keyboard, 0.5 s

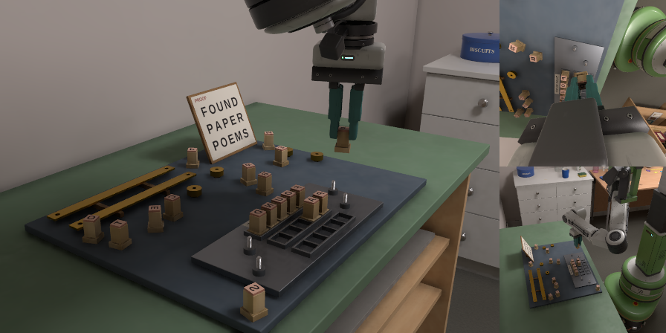R 138 238 766, 0 100 0, 97 0 -24, 16. Base. Camera 385, 0 36 93, 100 0 0

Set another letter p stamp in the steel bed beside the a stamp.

> a56 f38 s66 e19 j1 x16
